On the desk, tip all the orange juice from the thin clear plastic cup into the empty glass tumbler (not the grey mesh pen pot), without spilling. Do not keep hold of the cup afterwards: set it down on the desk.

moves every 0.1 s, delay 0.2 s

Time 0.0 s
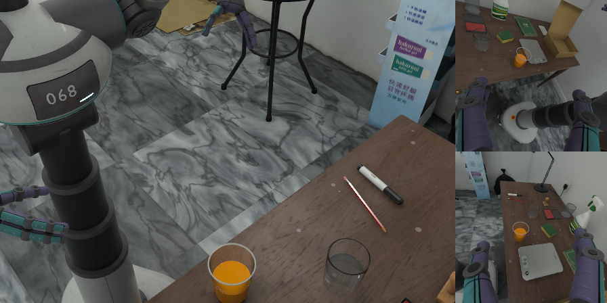C545 R446618336582546534549475417083t500450596i508549597m492549597e356594331 L499627448498554416410462477083t500550596i508451597m492451597e495565444

hold
L501504495
L504510486498501499500
L507517476497502497500
L509525467496502496500
L509530462495503495500
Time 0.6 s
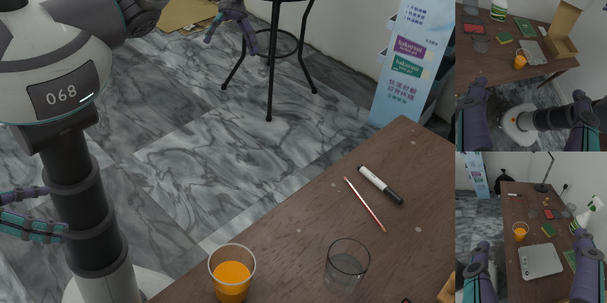C545 R446618336582546534549475417083t500450596i508549597m492549597e356594331 L501630443498552415410463479083t500550596i508451597m492451597e496565444

L509531461494503495500
L509532461494503495500
L508534462494503494500
L507536463494503494500
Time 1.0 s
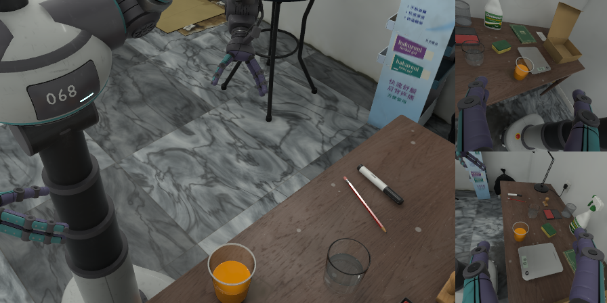C545 R446618336582546534549475417083t500450596i508549597m492549597e357594331 L505643427498546411406468486083t500550596i508451597m492451597e502571443

L507537464494504494500
L506538465493504493500
L504539467492504493500
L502542470491505492500
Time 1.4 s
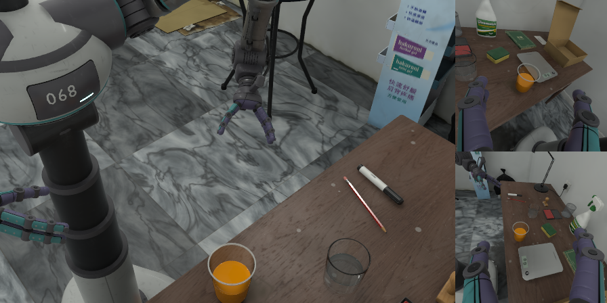C545 R446618336582546534549475417083t500450596i508549597m492549597e356594331 L508659410496538407403475494083t500550596i508451597m492451597e510585446

L500544473491506491500
L496546479491505491500
L492547485490505491500
L491542491491505493500
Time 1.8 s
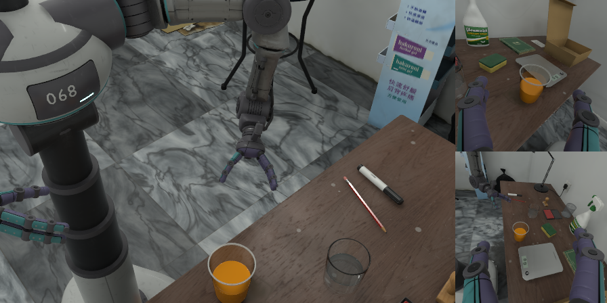C545 R446618336582546534549475417083t500450596i508549597m492549597e356594331 L509678398493526404401488504083t500550596i508451597m492451597e515608445

L491532497493504494500
L493519501496503496500
hold
L499501500
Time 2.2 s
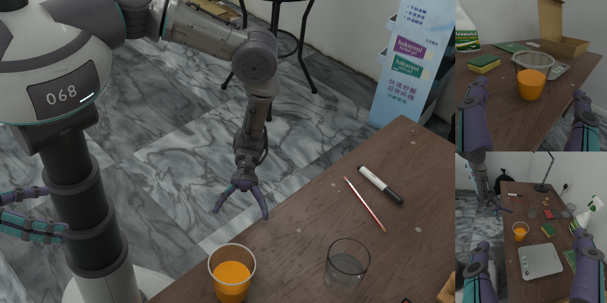C545 R446618336582546534549475417083t500450596i508549597m492549597e357594331 L505694395489515402401499511083t500550596i508451597m492451597e511631438

L500500500500500500500
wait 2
L499504496
L498510489
L497516481
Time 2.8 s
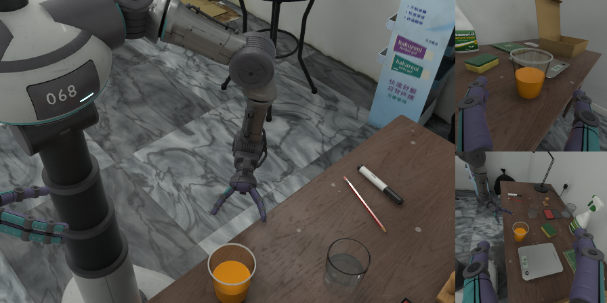C545 R446618336582546534549475417083t500450596i508549597m492549597e356594331 L505695395488514402401500512083t500550596i508451597m492451597e510633437

L497519474
L496518469
L495515466
L495512466
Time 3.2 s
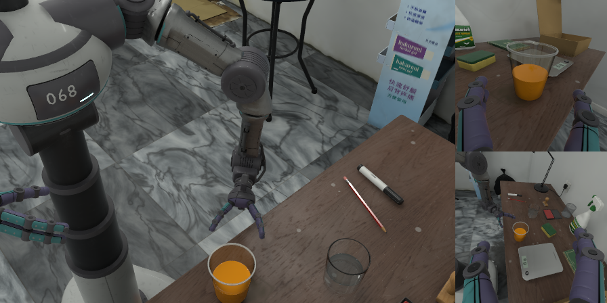C545 R446618336582546534549475417083t500450596i508549597m492549597e357594331 L504701387488514402401500512083t500550596i508451597m492451597e506639432

L496508466
L497504471
L497502479
L498501485
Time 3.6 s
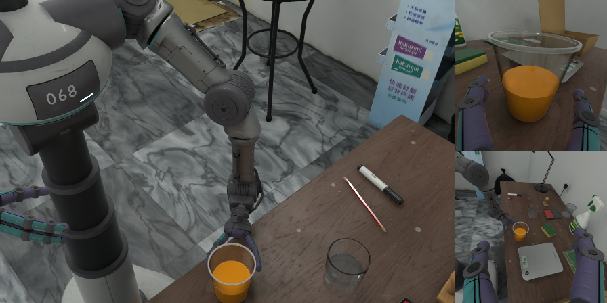C545 R446618336582546534549475417083t500450596i508549597m492549597e357594331 L502706372488514402401500512083t500550596i508451597m492451597e499646424

L498501489
L499501493
L500500497
hold
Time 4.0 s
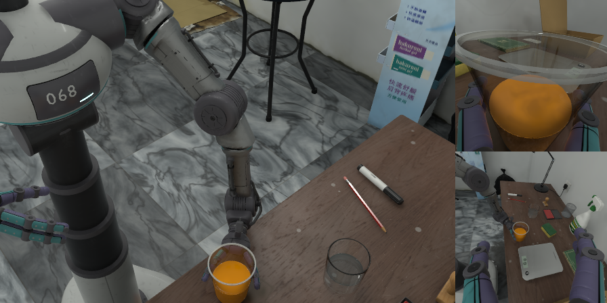C545 R446618336582546534549475417083t500450596i508549597m492549597e357594331 L501707364488514402401500512083t500550596i508451597m492451597e495648421

hold
Lt500498500m500502500
Lt500499500m500505500
hold
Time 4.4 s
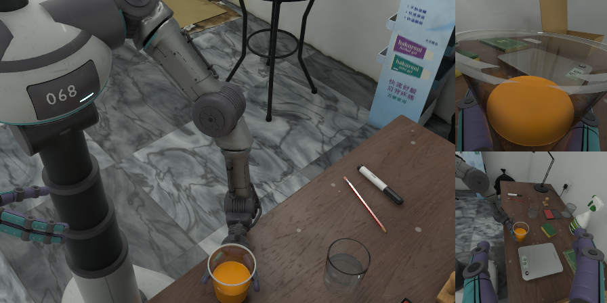C545 R446618336582546534549475417083t500450596i508549597m492549597e357594331 L501707364488514402401500512083t500550596i508451597m492451597e495649420

Lt500501500m500505500
Lm500504500
Lm500505500
Lm500504500
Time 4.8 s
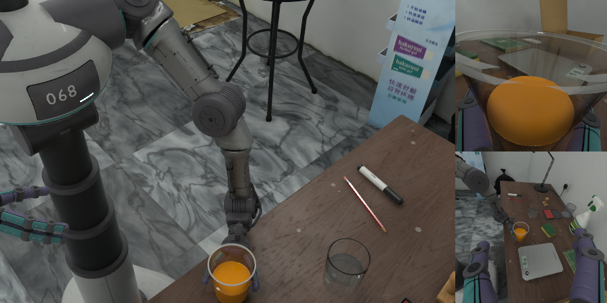C545 R446618336582546534549475417083t500450596i508549597m492549597e356594331 L501707364488514402401500512083t500549596i508451597m492456597e495649420

Lm500504500
Lm500504500
Lm500504500
Lt500498501i500501501m500501500
Lt500490503i500507502m500506500
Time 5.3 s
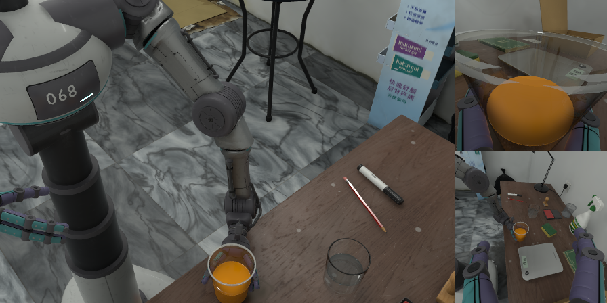C545 R446618336582546534549475417083t500450596i508549597m492549597e356594331 L501707364488514402401500512082t500550596i508451597m492462597e495649420

Lt500482505i500514504m500512501
Lt500479504i500517504m500517500
L500498500m500519500
L500494501t500486501i500512502m500521499
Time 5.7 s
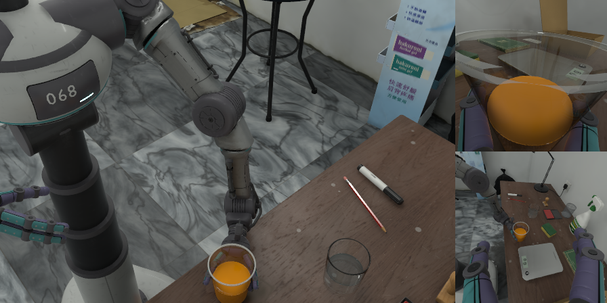C545 R446618336582546534549475417083t500450596i508549597m492549597e357594331 L501707364488514402401500512074t500545598i508455598m492463597e495649420

L502488503500499500500m500521499
L505481507500497500500
L508476511500493500500i500507501
L512477515500488500500e522477517
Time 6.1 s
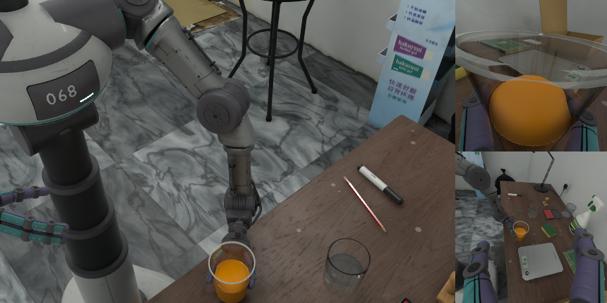C545 R446618336582546534549475417083t500450596i508549597m492549597e356594331 L501705364489514402401500511065t500539598i508460599m492465597e498645420

L515480517500484500500
L517484517500482499500
L518487516500481498500
L519490515500481498500
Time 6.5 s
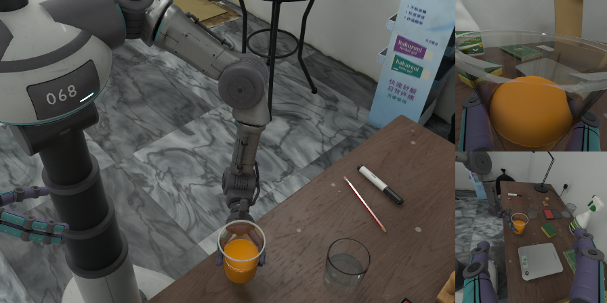C545 R446618336582546534549475417083t500450596i508549597m492549597e357594331 L507695370505514401400500495065t500540598i508461599m492465597e507635427

L520491514500482497500
L520492514501482496500
L521493514502482495500t500487502i500505501
L522494514503482495500
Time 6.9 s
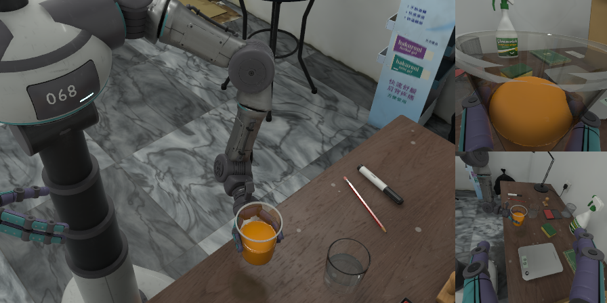C545 R446618336582546534549475417083t500450596i508549597m492549597e356594331 L516691377533514407406504467065t500540598i508461599m492465597e510632433

L523495513503482495500
L525495512504482495500
L526495512504482495500
L526496512504482495500
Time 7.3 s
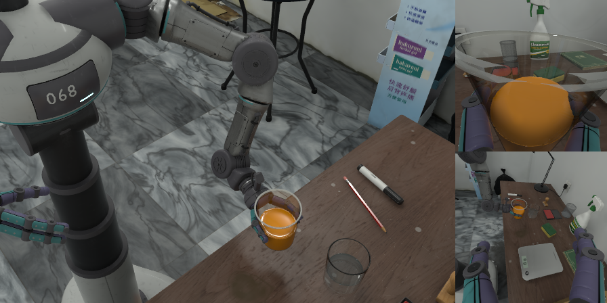C545 R446618336582546534549475417083t500450596i508549597m492549597e357594331 L526688383558514420419512443066t500540598i508461599m492465597e511631436

L527497511505482495500
L529498510506483495500
L530498510507483495500
L531499509508483495500
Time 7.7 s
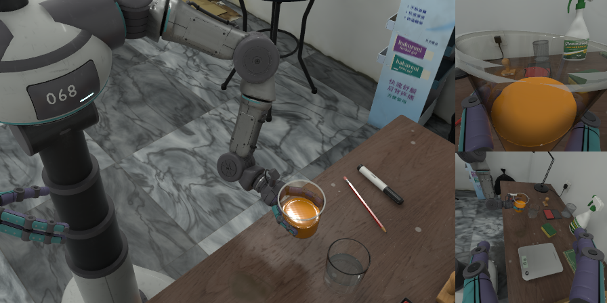C545 R446618336582546534549475417083t500450596i508549597m492549597e356594331 L538687389579514440438522424066t500540598i508461599m492465597e511631437

L533499507509484495500
L534500505511486495500
L533501502512488496500
L528502498512491496500i500504501
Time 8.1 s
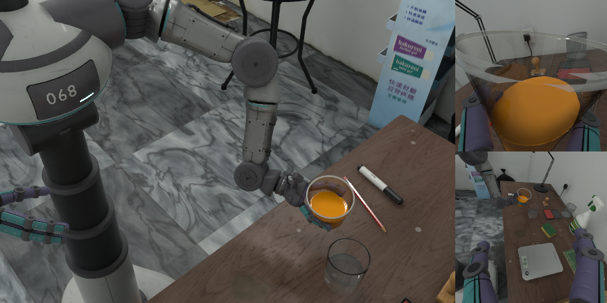C545 R446618336582546534549475417083t500450596i508549597m492549597e356594331 L552686393592513463461536415066t500540598i508461599m492465597e510631434

L520502496510495497500
L510501497
hold
hold
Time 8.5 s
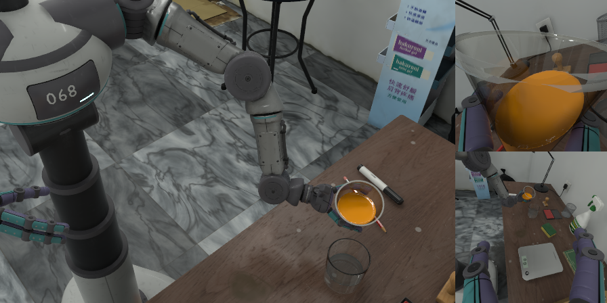C545 R446618336582546534549475417083t500450596i508549597m492549597e356594331 L564688393597512478475552418066t500540598i508461599m492465597e507635428

L499499500501500499500
L499498499505500498500
L499496498509500497500
L499495497512500496500
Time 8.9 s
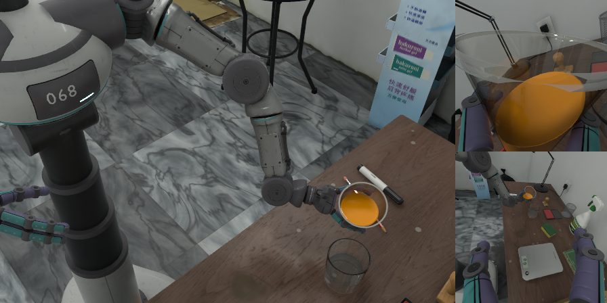C545 R446618336582546534549475417083t500450596i508549597m492549597e356594331 L565687392597512478475553419066t500540598i508461599m492465597e507636427

L499495497513500496500t500483501i500512500m500517498
L499496497511500497500t500481499i500513500
L499497498509500497500
L499498500508500497500t500481499i500512500m500519498
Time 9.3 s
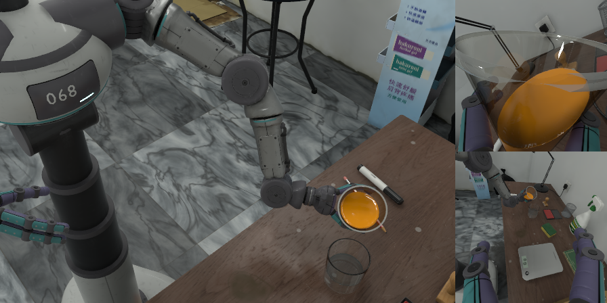C545 R446618336582546534549475417083t500450596i508549597m492549597e357594331 L565686391597510480479567429065t500540598i508462599m492466597e507635425

L500499500507500498500
L500499500506500499500t500481500i500512500m500519498
L500499500505500499500
L500499500505500498500
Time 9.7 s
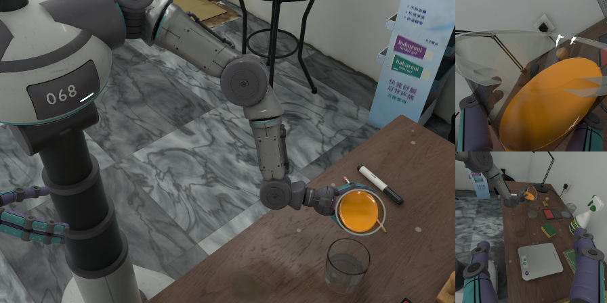C545 R446618336582546534549475417083t500450596i508549597m492549597e357594331 L565685391598509481481576438061t500538597i508464598m492466597e506634424

L499499499505500498500t500480499i500513500m500520498
L499499499505500499500
L500499500505500499500
L500500500505500498500
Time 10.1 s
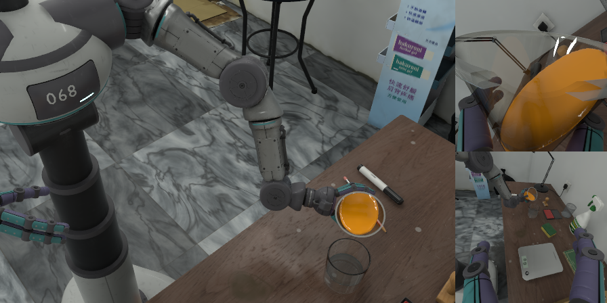C545 R446618336582546534549475417083t500450596i508549597m492549597e356594331 L564685391598508482483581444061t500538596i508464598m492466597e506635423

L499501500505500498500
L499500499505500498500
L500500499505500499500
L500500499505500499500
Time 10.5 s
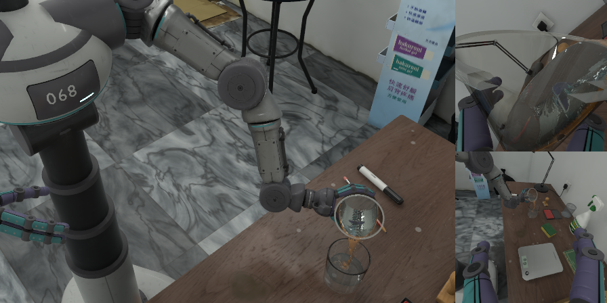C545 R446618336582546534549475417083t500450596i508549597m492549597e356594331 L564685391598507483485586450060t500537596i508465598m492466597e505635423

L499501500505500499500
L499500500505500498500
L500500499505500498500
L500500499504500499500
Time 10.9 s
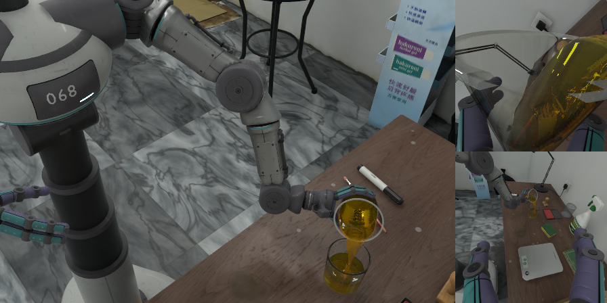C545 R446618336582546534549475417083t500450596i508549597m492549597e356594331 L564686390598507483487589457060t500537596i508465598m492466597e505636422

L499500499504500499500
L499499499504500499500
L500499499504500499500
L500499499504500499500
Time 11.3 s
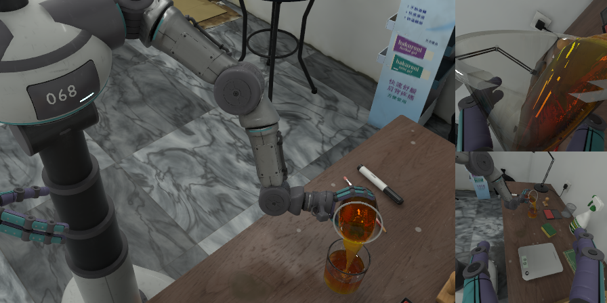C545 R446618336582546534549475417083t500450596i508549597m492549597e357594331 L564686390599505484489592463060t500537596i508465598m492466597e504637421

L499499500504500499500
L499499500504500499500
L500499499504500498500
L500499499504500498500
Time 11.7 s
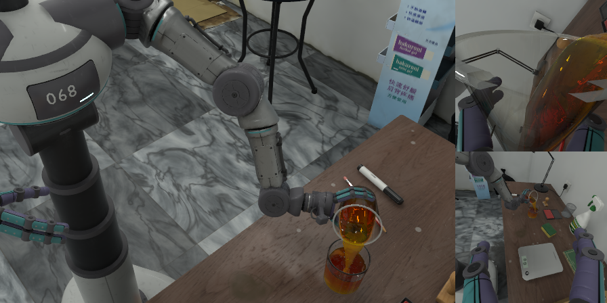C545 R446618336582546534549475417083t500450596i508549597m492549597e356594331 L564686389599505484490595469060t500537596i508465598m492466597e504637420

L499498499504500499500
L499498499504500499500
L500498499504500499500
L500499499504500499500
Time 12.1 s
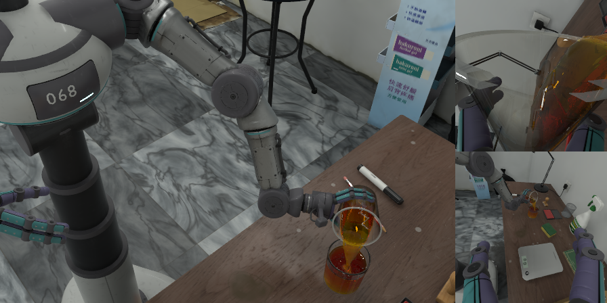C545 R446618336582546534549475417083t500450596i508549597m492549597e357594331 L564685389599504484492597475060t500537596i508464598m492466597e503637420

L499498499504500499500
L499498499504500499500
L500498499504500498500
L499498498504500498500
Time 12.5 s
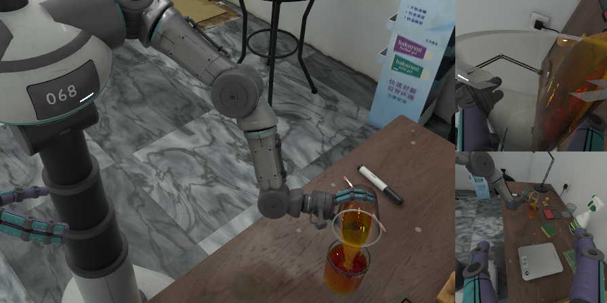C545 R446618336582546534549475417083t500450596i508549597m492549597e357594331 L564685388599503484494598481060t500537596i508464598m492466597e503636419

L499498498504500499500
L499498498505500499500
L499497498507500498500
L499496497508500497500
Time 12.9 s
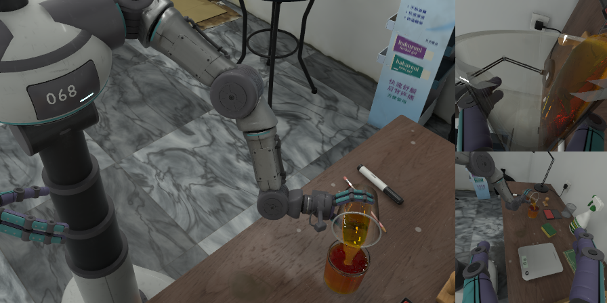C545 R446618336582546534549475417083t500450596i508549597m492549597e357594331 L564684388599502485496599487060t500537596i508464598m492466597e503636418

L499495496510500497500
L498494495512500496500
L498494494514500496500
L498494493515500496500
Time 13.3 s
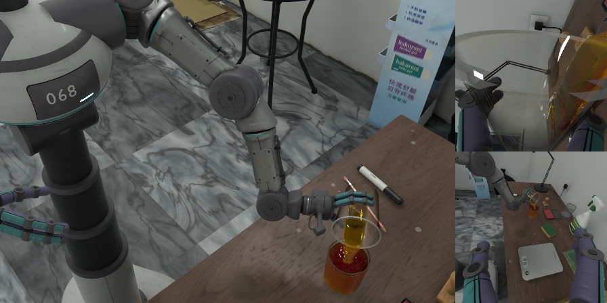C545 R446618336582546534549475417083t500450596i508549597m492549597e357594331 L563682386599500485500600500060t500537596i508464598m492466597e503636417

L497494492515500495500
L497494492515500495500
L498495493515500495500
L498496493513500496500
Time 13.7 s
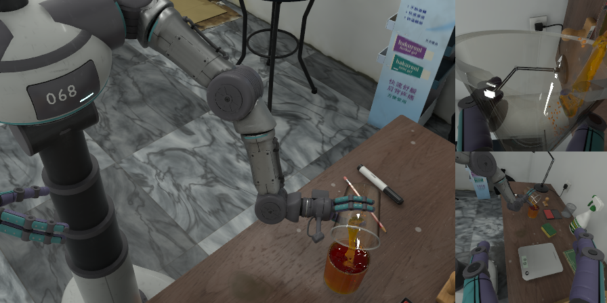C545 R446618336582546534549475417083t500450596i508549597m492549597e357594331 L562680383599497484507597522060t500537596i508464598m492466597e502635415

L498497495511500497500
L499498497506500498500
hold
hold
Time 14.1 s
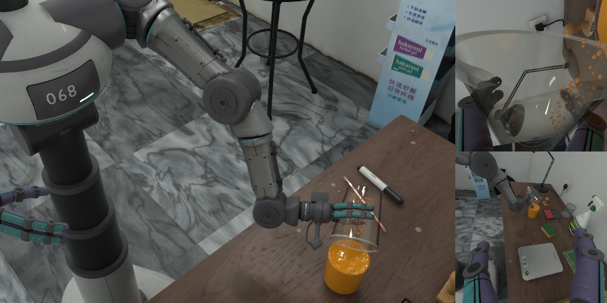C545 R446618336582546534549475417083t500450596i508549597m492549597e357594331 L561678380598494483512591541060t500537596i508464598m492466597e501634413

hold
hold
hold
hold
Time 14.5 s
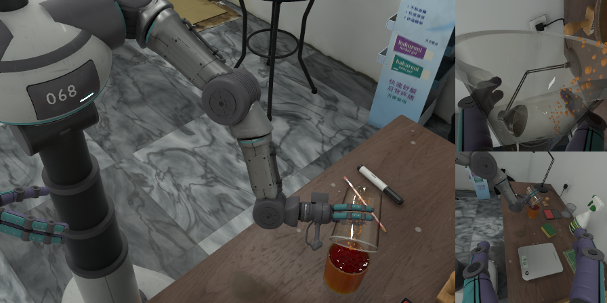C545 R446618336582546534549475417083t500450596i508549597m492549597e356594331 L561678380598494483513590542060t500537596i508464598m492466597e500635412

hold
hold
hold
hold
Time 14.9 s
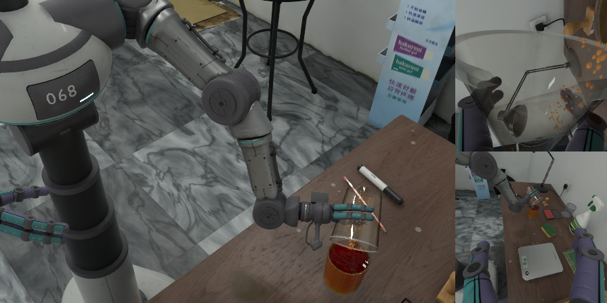C545 R446618336582546534549475417083t500450596i508549597m492549597e356594331 L561678380598494483513590542060t500537596i508464598m492466597e500635412

hold
hold
hold
hold
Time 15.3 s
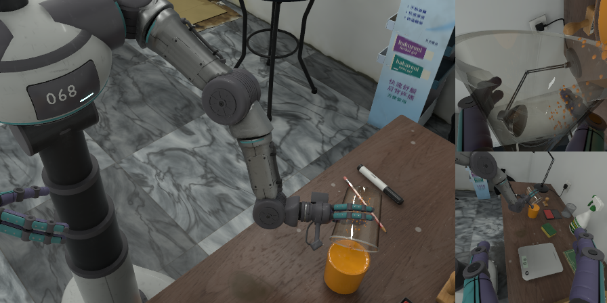C545 R446618336582546534549475417083t500450596i508549597m492549597e356594331 L561678380598494483513590542060t500537596i508464598m492466597e500635412

hold
hold
hold
hold
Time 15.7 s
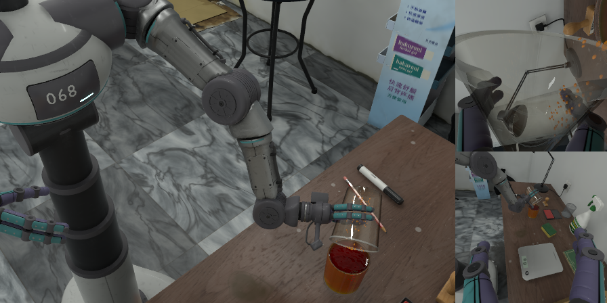C545 R446618336582546534549475417083t500450596i508549597m492549597e356594331 L561678380598494483513590542060t500537596i508464598m492466597e500635412

hold
hold
hold
hold
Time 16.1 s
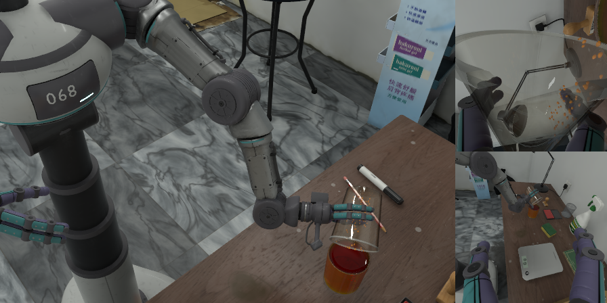C545 R446618336582546534549475417083t500450596i508549597m492549597e356594331 L561678380598494483513590542060t500537596i508464598m492466597e500635412

hold
hold
hold
hold
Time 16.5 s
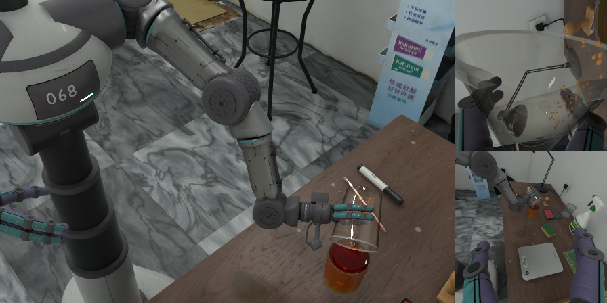C545 R446618336582546534549475417083t500450596i508549597m492549597e356594331 L561678380598494483513590542060t500537596i508464598m492466597e500635412

hold
hold
hold
hold
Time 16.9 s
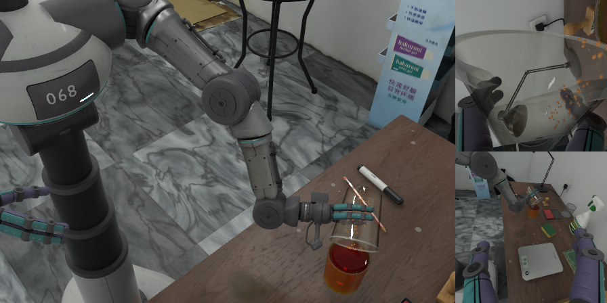C545 R446618336582546534549475417083t500450596i508549597m492549597e356594331 L561678380598494483513590542060t500537596i508464598m492466597e500635412

hold
hold
L500501503495500502500
L501502506489500504500
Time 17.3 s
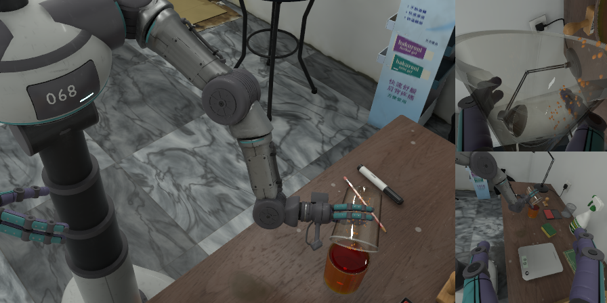C545 R446618336582546534549475417083t500450596i508549597m492549597e356594331 L561678380598494483513590542060t500537596i508464598m492466597e500635412

L503504508485500504500
L503505509483500505500
L503506509482500506500
L503506509482500506500e505503510
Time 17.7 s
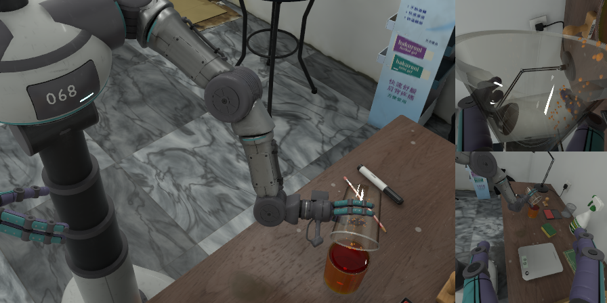C545 R446618336582546534549475417083t500450596i508549597m492549597e356594331 L562679382599496484509595529060t500537596i508464598m492466597e501635414

L502507509482500505500
L501507508483500505500
L500506507483500506500
L498505507482501506500
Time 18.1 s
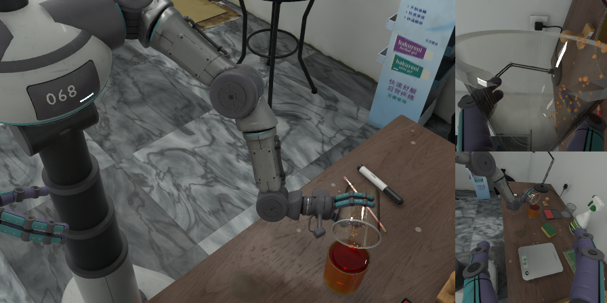C545 R446618336582546534549475417083t500450596i508549597m492549597e356594331 L563682386599500485501600502060t500537596i508464598m492466597e503636418

L492501507482502505500
L486498506483503505500
L482497503483504506500
L480498502483506506500
